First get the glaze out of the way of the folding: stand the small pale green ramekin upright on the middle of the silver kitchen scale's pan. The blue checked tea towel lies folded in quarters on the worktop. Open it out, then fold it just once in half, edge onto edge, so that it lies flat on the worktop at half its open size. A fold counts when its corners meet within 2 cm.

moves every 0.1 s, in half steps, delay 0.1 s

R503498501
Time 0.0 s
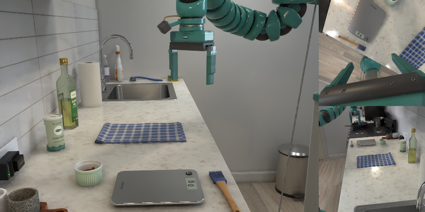C514 R521538460500600500428500570110e543480509

R498502497498500501500
R486506490495500506500
R469514483491500511500
R453522477486500515500
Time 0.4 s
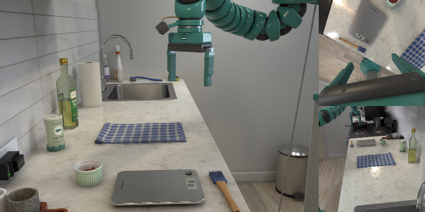C514 R518540458497600497428500570110e543481510

R443528473482500517500
R447532478482500517500
R452534482484502516500e529632464
R451538488485504517500e536618464
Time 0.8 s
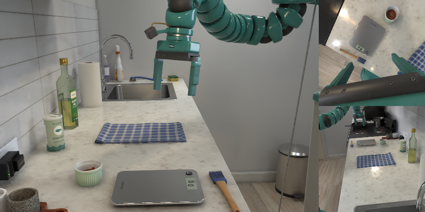C514 R508545453487598486427500569110e543495507

R438552491484506518500e531608471
R431564498483510521500e532600483
R430566500483512521500e527592486
R433564505483512521500e528592484
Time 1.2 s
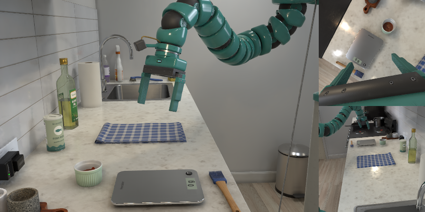C514 R494556452474594476432499573110e549515503

R434568509481512522500e528600481
R435576515481514522500e525606488
R430580518482514524500e514602503
R430580518482514524500e505592518
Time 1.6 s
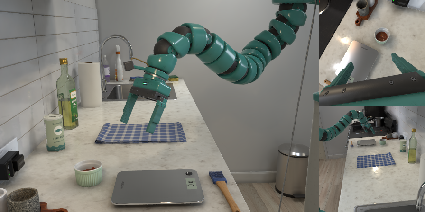C514 R480572455458585468439499579110e553535501

R434570516482514524500
R450556512485510520500
R466536506488506515500
R482518502493504507500
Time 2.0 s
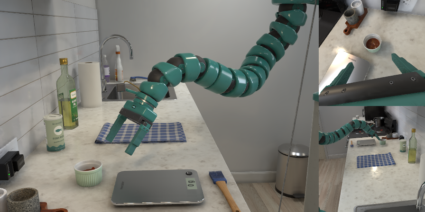C514 R468584458445575464445500583110e553548505

hold
hold
hold
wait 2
R504496502
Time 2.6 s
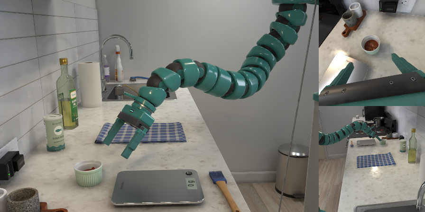C514 R468585458444575463445500584110e552549506

R506496501
hold
hold
R502498499
R494502495
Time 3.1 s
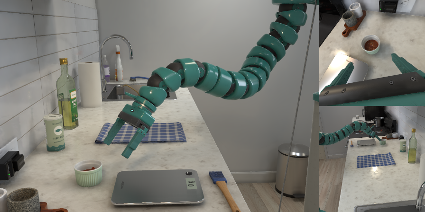C514 R468585458444574463445500584110e553549506

R485508488501500502493
R470516477
R457522469498500501490
R457532469
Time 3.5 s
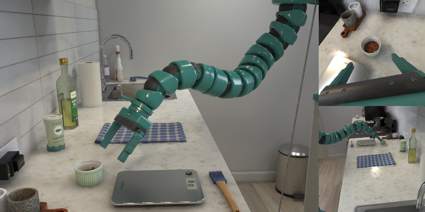C514 R463588454444575464445499584100e544546507

R459532472
R466530475
R472530480
R480526485500498500500e461458478
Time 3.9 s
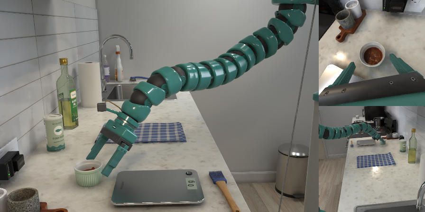C514 R454596448444575464446500584100e532538507

R485516488e472462473
R493502493498500501500e483470482
Re494484495
hold
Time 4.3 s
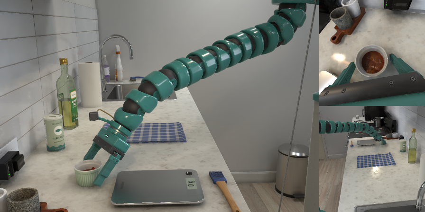C514 R450600447444574463445500584100e528533504

R504496499500500500460
R504496499
hold
hold
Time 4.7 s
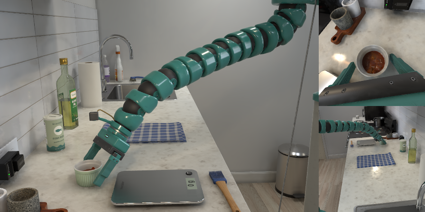C514 R451600446444575463445500584092e528532504

R504496502
hold
hold
R507488500
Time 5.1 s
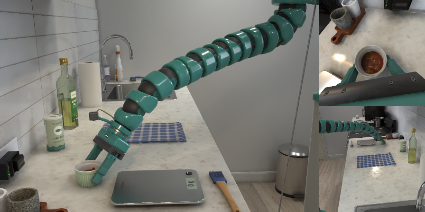C514 R451599447444574463445500584072e528533504

R512478499
R515462497e504482509
R518450498e505478511
R518452498e504482509
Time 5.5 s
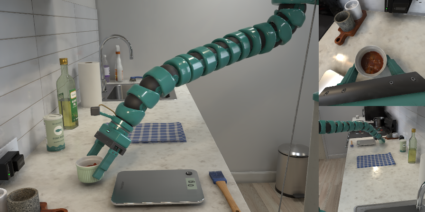C514 R453593446444575464446500584072e529530506

R513464498e504488507
R507480500e498492501
Re500494500
hold
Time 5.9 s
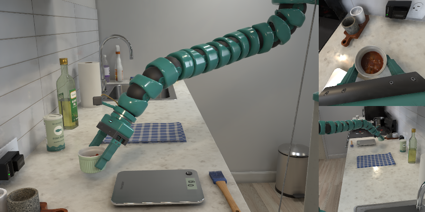C514 R454589446444575463445500584072e530529507

hold
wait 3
R506496498
hold
hold
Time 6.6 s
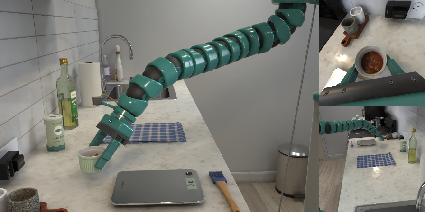C514 R454589445444575463445500584072e530529507

R504498499
hold
hold
R513496498
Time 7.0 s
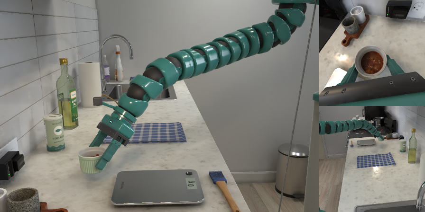C514 R454589445444575463445500584072e531529506

R525496495
R549498486
R570498479
R586496473e571538488
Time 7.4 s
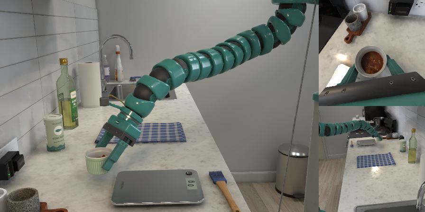C514 R463589443444574463445500584072e538535506

R596496471e580532482
R601498470
R598494470
R584500474501500502500e592530464
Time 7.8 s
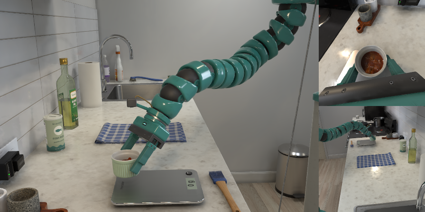C514 R482588436444574463446501584072e556541501

R570508479e584536457
R547518487e561536466
R529526493e538534477
R515526497e514528485
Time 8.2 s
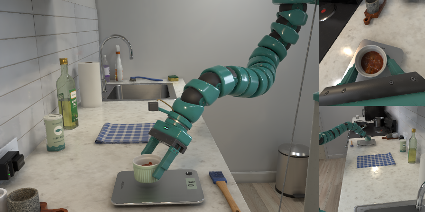C514 R492592433444574463445500584072e570548494

R507520500e507522493
R506512501
hold
hold
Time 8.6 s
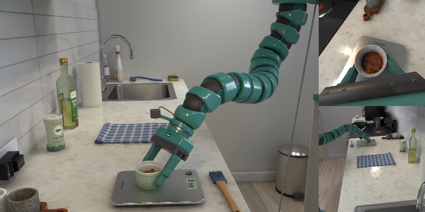C514 R492595433444574463445500584072e571551494

hold
R503498498
hold
hold
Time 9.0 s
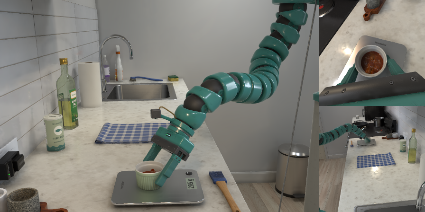C514 R492595433444574463445500584072e571550493

R503498501500500500533
hold
hold
hold
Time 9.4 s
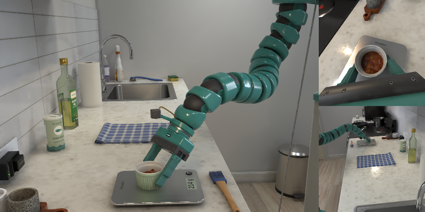C514 R492595433444574463445500584072e571550493

hold
R503498501
hold
hold
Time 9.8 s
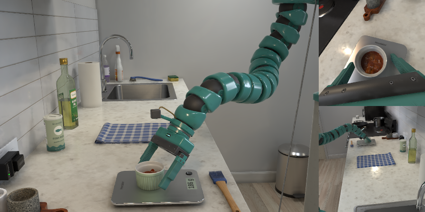C514 R492595433444574463445500584105e571551493

R506492501
R513484505
R523472513e538502489
R534458525e556504479
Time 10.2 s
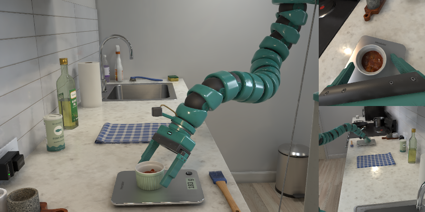C514 R495593434444574463445500584105e575550492

R540446533501502502504
R543446541
R542456544500500500505
R529466536
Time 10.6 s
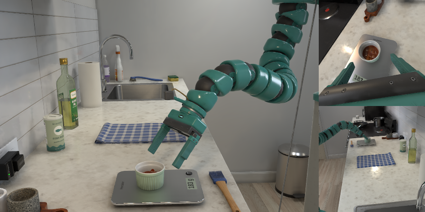C514 R503583442444574463445501584105e588547489

R519478524
R508490512
Re488542496
hold
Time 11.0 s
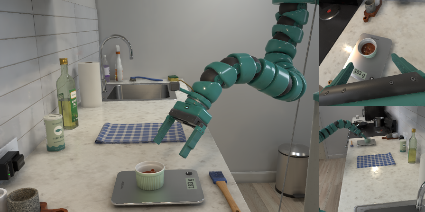C514 R505581445445575463445501584110e591549489

hold
R502492499
R503496501
hold
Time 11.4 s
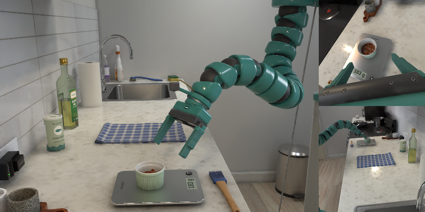C514 R505580445444574463445501584110e590551488

R503498501
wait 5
R501498502
hold
hold
hold
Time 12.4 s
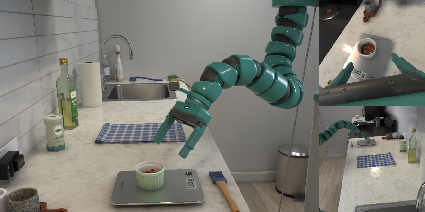C514 R505580445444574463445500584110e590551488

R503494501
R503484501e499486498
R503468501e499472498
R503454498e497460499
R503448498e497454499
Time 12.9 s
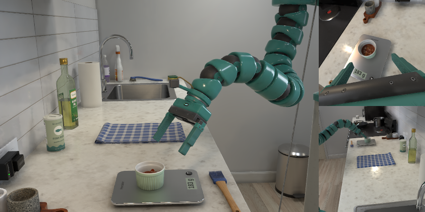C514 R505576446444574463445500584110e590546488

R503454501e498454501
R504466502e501462502
R503482501
hold
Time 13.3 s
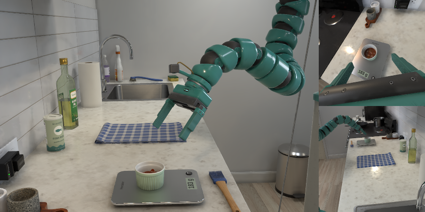C514 R505568446444574463445500584110e590538488

hold
hold
hold
R501502512501506494500
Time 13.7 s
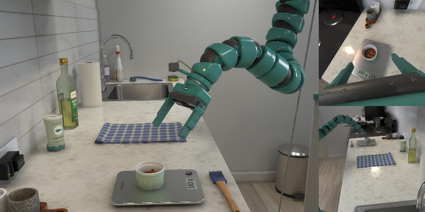C514 R505567445444574463445500584110e590538488

R497506524501510487500
R493510539500516478500
R491514547501520473500
R490516553501522470500
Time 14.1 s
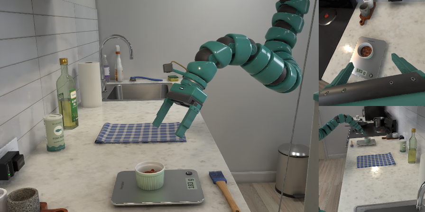C514 R503570452451581469455507589110e584536489

R492516552501522470500
R492514552501524470500
R492512552500524471500
R489512556498526475500
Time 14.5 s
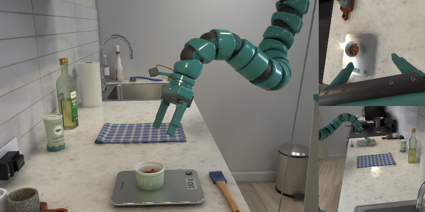C514 R501573463465590476473515595110e573534493

R487514559496528483500
R488518564497530488500
R486520568496534491500
R483518572494536492500e488510528
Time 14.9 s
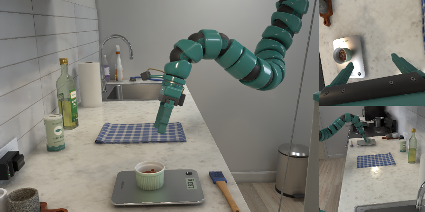C514 R498577476469593480496520598110e569536499

R483518572493536493500e490508528
R485518571496536493500e486508526
R485520571496536493500
R485518571496536493500e486502526
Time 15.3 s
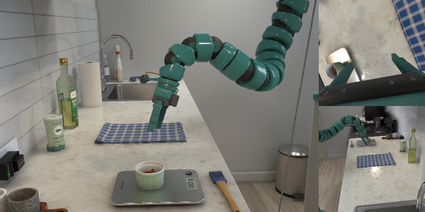C514 R494582491469594484523524594110e566538504

R485518571496536493500
R487516569496536493500
R485516571496536493500
R484514569496536493500
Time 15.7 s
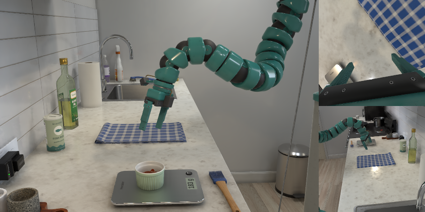C514 R491586506470595488548525584110e563540510

R484514569496536493500
R485514571496536493500
R485512571496536493500
R485512571496536493500e473500538
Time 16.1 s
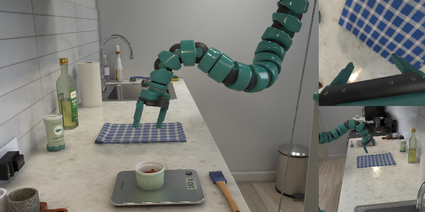C514 R487589521473596492569525568110e557542518

R485512571496536493500e474492537
R485510571495536496500e477496540
R485506571495536496500e473500542
R486508568495536496500e473506545
